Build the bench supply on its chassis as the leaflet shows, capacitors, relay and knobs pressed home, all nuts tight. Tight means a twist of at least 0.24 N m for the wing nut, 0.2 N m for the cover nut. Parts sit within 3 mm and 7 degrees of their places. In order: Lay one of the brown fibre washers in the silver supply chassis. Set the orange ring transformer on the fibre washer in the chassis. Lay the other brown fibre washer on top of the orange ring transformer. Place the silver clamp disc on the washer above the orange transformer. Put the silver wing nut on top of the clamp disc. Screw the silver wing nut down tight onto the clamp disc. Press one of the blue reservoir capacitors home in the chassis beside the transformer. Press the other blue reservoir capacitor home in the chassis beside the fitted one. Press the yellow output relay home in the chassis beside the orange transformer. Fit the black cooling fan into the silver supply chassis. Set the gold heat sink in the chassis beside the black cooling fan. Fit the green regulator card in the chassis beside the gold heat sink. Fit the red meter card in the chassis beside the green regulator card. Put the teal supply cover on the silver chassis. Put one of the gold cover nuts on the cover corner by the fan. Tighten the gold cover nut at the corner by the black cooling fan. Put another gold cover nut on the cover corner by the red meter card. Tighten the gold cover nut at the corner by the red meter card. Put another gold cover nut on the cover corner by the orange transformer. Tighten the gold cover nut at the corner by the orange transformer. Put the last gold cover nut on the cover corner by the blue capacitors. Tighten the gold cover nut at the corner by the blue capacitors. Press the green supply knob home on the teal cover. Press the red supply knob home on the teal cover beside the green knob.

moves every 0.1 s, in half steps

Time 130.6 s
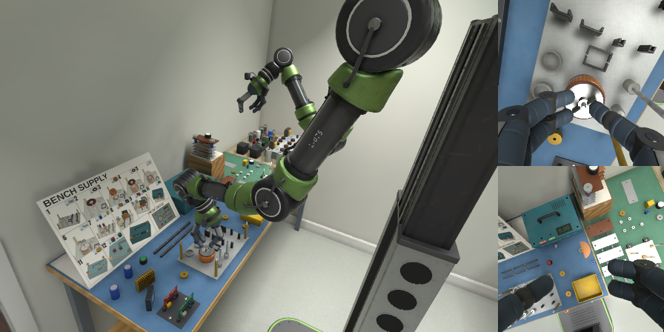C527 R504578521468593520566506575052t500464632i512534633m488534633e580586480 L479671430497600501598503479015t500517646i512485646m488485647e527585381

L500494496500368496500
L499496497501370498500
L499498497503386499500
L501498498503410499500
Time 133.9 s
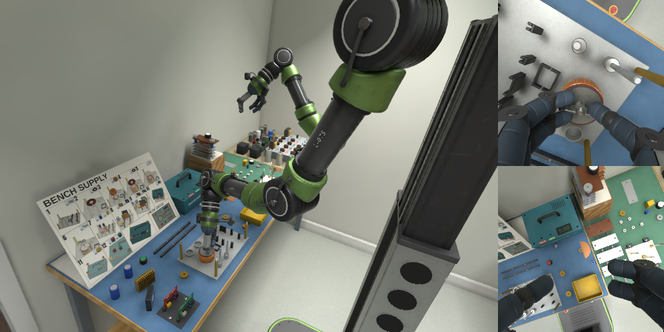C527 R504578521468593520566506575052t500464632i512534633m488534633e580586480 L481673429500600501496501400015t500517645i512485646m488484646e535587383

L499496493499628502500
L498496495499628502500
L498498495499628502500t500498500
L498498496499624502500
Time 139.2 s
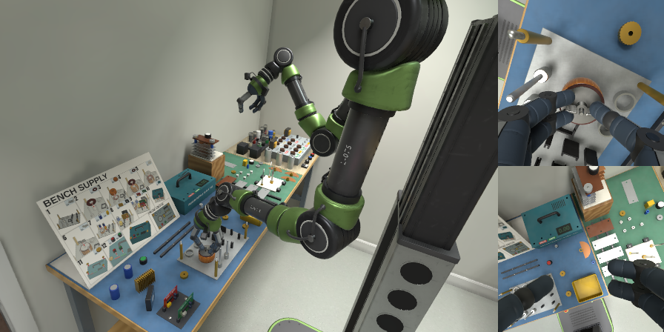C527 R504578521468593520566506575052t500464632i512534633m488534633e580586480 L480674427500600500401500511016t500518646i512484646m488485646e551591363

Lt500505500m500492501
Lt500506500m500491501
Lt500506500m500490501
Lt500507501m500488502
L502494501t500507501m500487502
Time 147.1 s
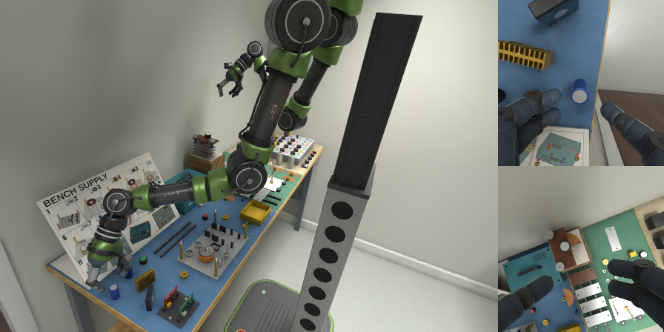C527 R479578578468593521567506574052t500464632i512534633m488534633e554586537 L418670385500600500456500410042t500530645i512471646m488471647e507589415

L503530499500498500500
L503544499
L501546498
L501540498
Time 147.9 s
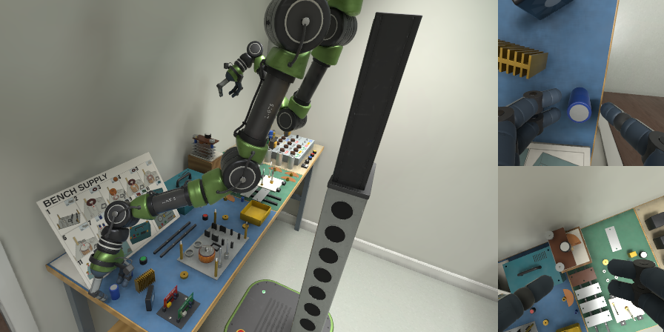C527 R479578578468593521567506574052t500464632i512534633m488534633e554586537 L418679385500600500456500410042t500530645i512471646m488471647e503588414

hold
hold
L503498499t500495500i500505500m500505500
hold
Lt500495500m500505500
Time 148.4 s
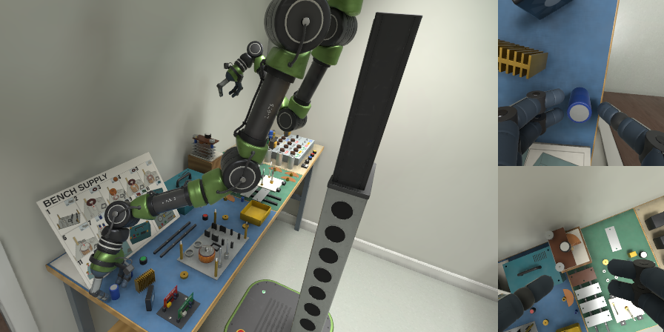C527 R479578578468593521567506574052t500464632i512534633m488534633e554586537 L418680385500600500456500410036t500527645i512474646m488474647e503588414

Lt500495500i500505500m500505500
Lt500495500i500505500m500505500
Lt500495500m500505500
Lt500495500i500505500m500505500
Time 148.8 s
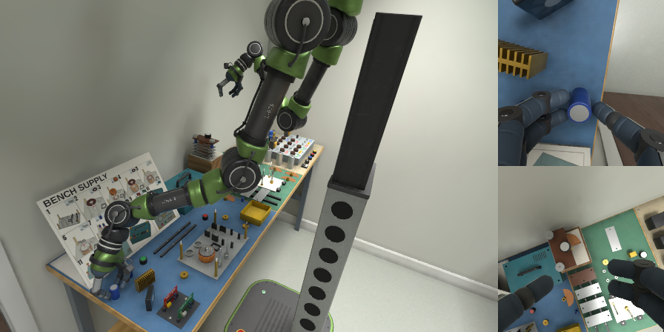C527 R479578578468593521567506574052t500464632i512534633m488534633e554586537 L418680385500600500456500410023t500520645i512479646m488480647e503588414

Lt500495500i500504500m500505500
Lt500495500i500505500m500505500
Lt500501500i500505500m500502500
Lt500495498i500503499m500504498
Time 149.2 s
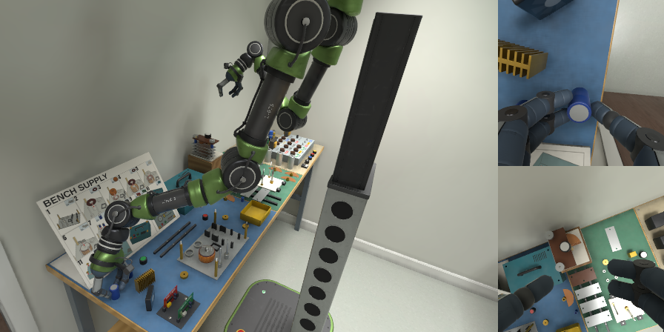C527 R479578578468593521567506574052t500464632i512534633m488534633e554586537 L418679385500600500456500410019t500519646i512483647m488483647e503588414

Lt500485493i500510496m500511495
Lt500476489i500516493m500517493
Lt500482492i500513495m500513495
Lm500514495
Lt500484493
hold
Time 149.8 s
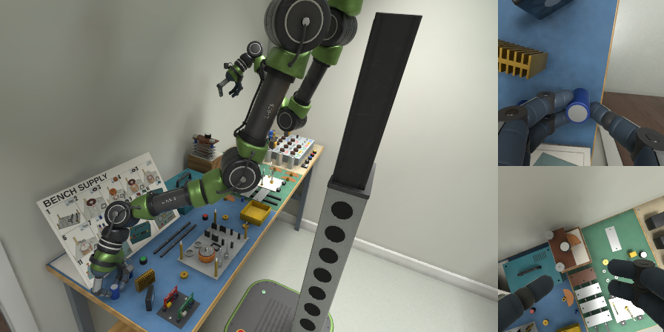C527 R479578578468593521567506574052t500464632i512534633m488534633e554586537 L418680385500600500456500410015t500516644i512483646m488484646e503588414

hold
L502484501
L502468501
L503442499
L507422504
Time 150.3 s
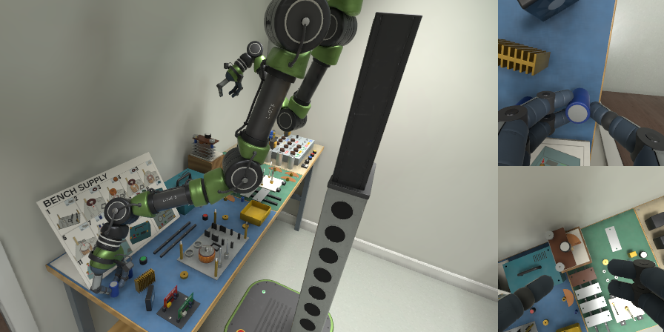C527 R479578578468593521567506574052t500464632i512534633m488534633e554586537 L418676385500600500456500410015t500516644i512483646m488484646e505588415

L527414522500492500500
L550416546502484501500
L572426568503476499500t500482492i500516493m500516494
L587434581504474500500t500479490i500518492m500518492
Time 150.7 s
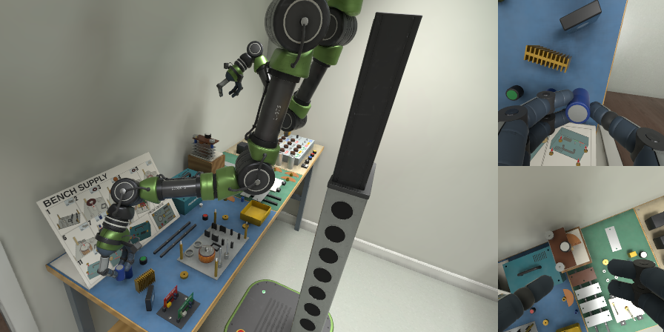C527 R479578578468593521567506574052t500464632i512534633m488534633e554586537 L423662391500600501463500407015t500516644i512483646m488484646e515590417

L595446588503470499500t500477489i500520491m500520492
L599456593503470499500
L601472594504468498500
L602486596505470498500m500519492
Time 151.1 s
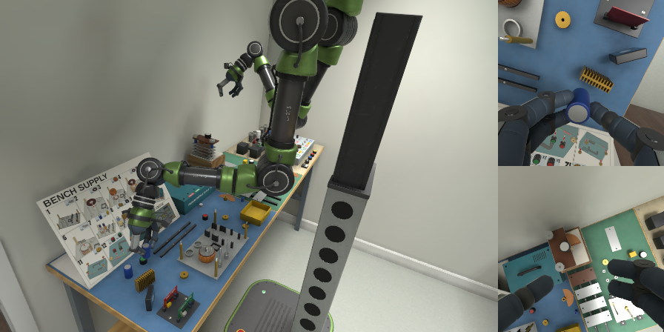C527 R479578578468593521567506574052t500464632i512534633m488534633e554586537 L439655405499600502478502402014t500515644i512484646m488485646e529591418

L603496595505468498500
L603500597505470498500
L603510595504470498500
L595524588504470498500
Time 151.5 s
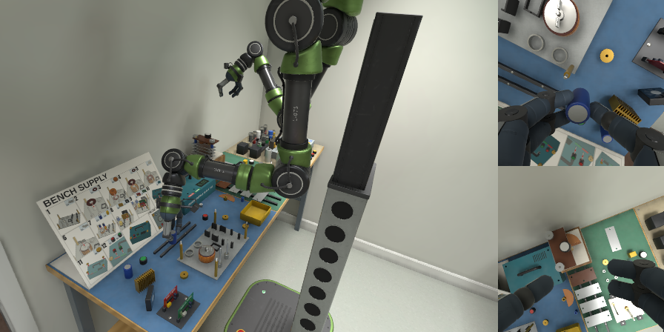C527 R479578578468593521567506574052t500464632i512534633m488534633e554586537 L455654421499600504495504400014t500515644i512484646m488485646e540590415

L571556565504476498500
L543582538504484498500
L521588516503490499500
L509572505
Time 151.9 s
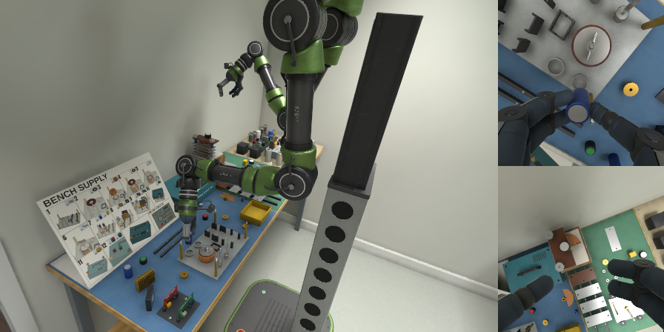C527 R479578578468593520567506574052t500464632i512534633m488534633e554586537 L464665429499600505506505400014t500515644i512484646m488485646e541589412

L504544500
L503522499
Lt500483493i500515494m500515494
Lt500485494i500514494m500513495
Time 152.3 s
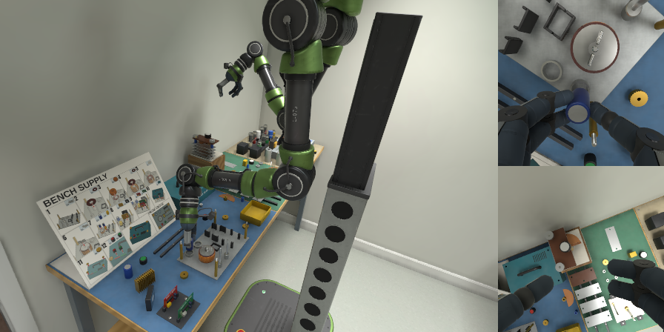C527 R479578578468593520567506574052t500464632i512534633m488534633e554586537 L464671430499600505507506400014t500516644i512484646m488484646e540590412

hold
hold
L500508500
L501516503
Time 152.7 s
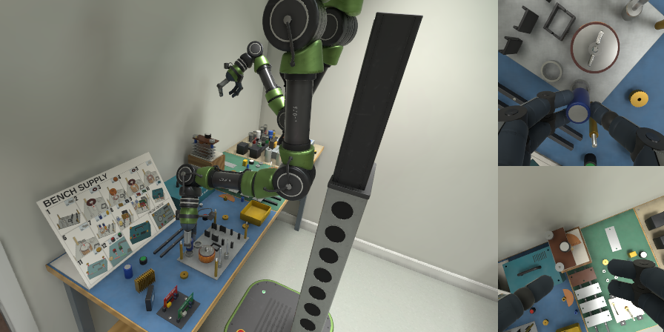C527 R479578578468593520567506574052t500464632i512534633m488534633e554586537 L464671430499600506507506400015t500516644i512484646m488484646e540590412

L501522503499500502500
L501520503
L502516501
L501512498
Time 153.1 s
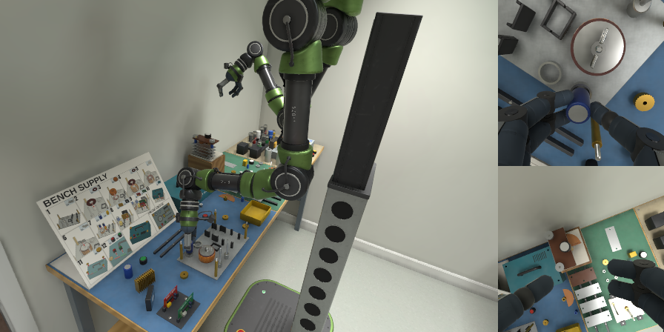C527 R479578578468593520567506574052t500464632i512534633m488534633e554586537 L464674430498600505507505400015t500516644i512484646m488484646e539590413

L501510498
L501508498
hold
hold
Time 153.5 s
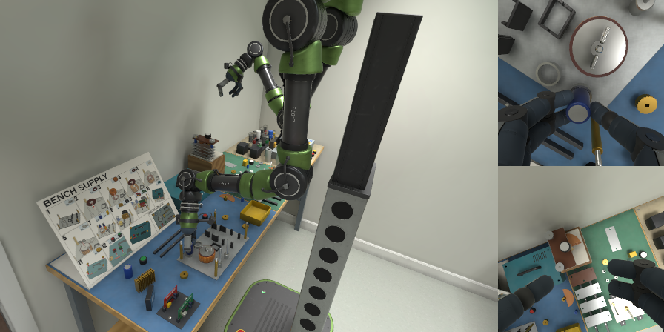C527 R479578578468593520567506574052t500464632i512534633m488534633e554586537 L464676430499600505507505400015t500516644i512484646m488484646e538590413

hold
hold
L503504499
L503510499
L503512499
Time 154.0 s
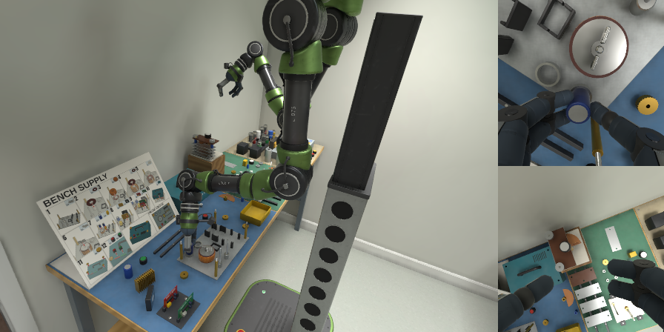C527 R479578578468593520567506574052t500464632i512534633m488534633e554586537 L464676430498600505507505400015t500516644i512484646m488484646e538590413

L501512498
L501512498
L501512498
L503516499t500482493i500516494m500515494
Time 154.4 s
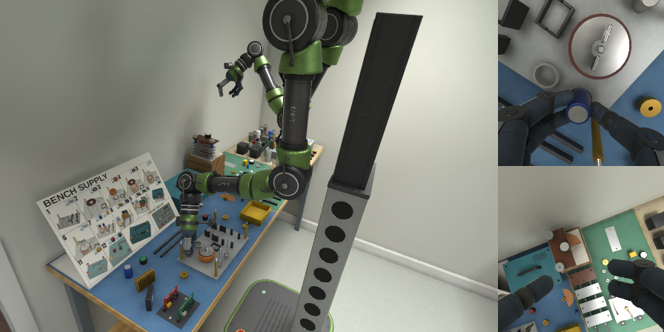C527 R479578578468593520567506574052t500464632i512534633m488534633e554586537 L464678430498600505507505400015t500516644i512484646m488484646e538590413

L503520499t500480491i500518493m500517493
L503522499t500478490i500520492m500519492
L503524499t500476488i500518493
hold
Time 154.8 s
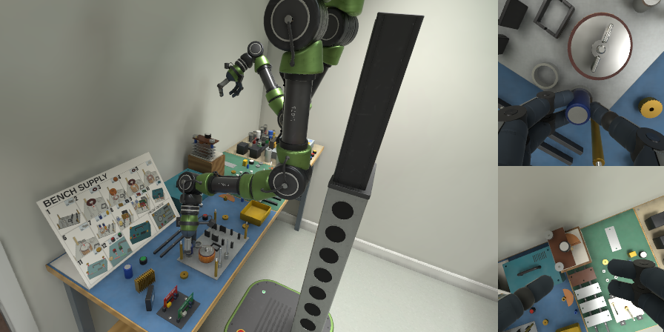C527 R479578578468593520567506574052t500464632i512534633m488534633e554586537 L464678430498600505507505400014t500515644i512484645m488485646e537590413

Lt500477489
L503522499
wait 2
L503514499
L503508499
L503502499
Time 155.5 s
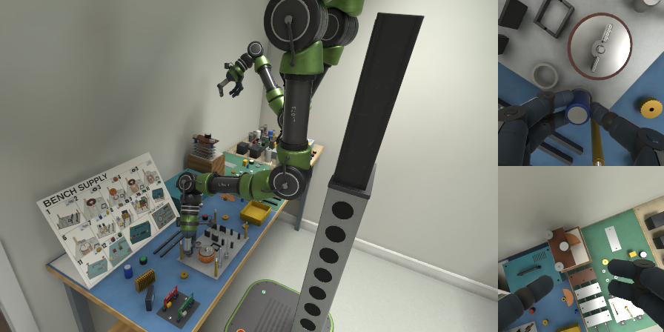C527 R479578578468593520567506574052t500464632i512534633m488534633e554586537 L464678430498600505507505400014t500515643i512484645m488485646e537590413

L503498499
L503496499
L503494499
hold
Lt500480491i500516494m500516493
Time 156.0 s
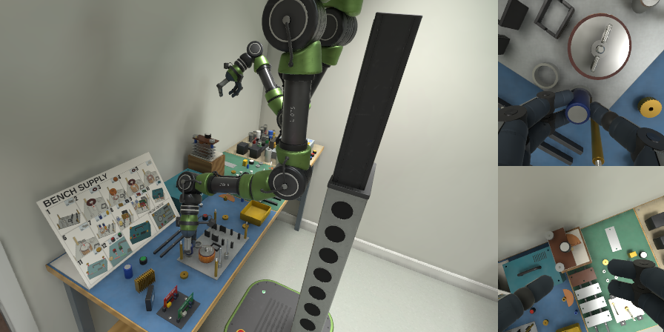C527 R479578578468593521567506574052t500464632i512534633m488534633e554586537 L464678430498600505507505400014t500515644i512484646m488484646e538590413

Lt500478490i500518493m500518493
Lt500477489i500519492m500519492
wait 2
Lt500488495i500510496m500510496
Lt500501500i500501500m500501500
Lt500502500i500499500m500499500
Lt500502500i500497500m500497500
Lt500503500i500496500m500496500
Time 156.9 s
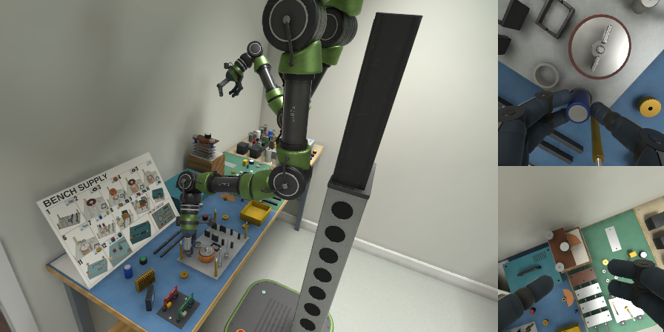C527 R479578578468593520567506574052t500464632i512534633m488534633e554586537 L464678430498600505507505400019t500518644i512481646m488482647e538590413

Lt500503500m500496500
hold
Lt500502500i500498500m500497500
Lt500503501
hold
L500494500i500499500
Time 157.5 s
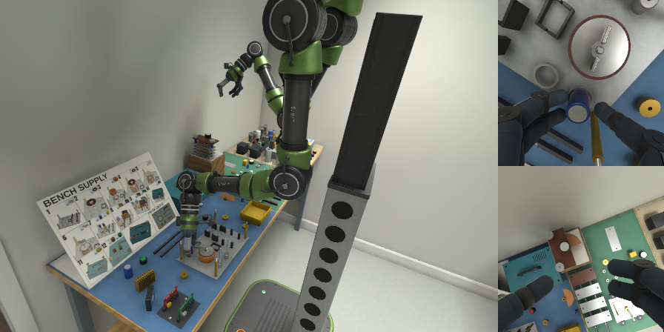C527 R479578578468593520567506574052t500464632i512534633m488534633e554586537 L464678430498600505507505400029t500523645i512477646m488477647e538590413

L500484500t500502500
L501472498t500501500
L503458499
L503452499
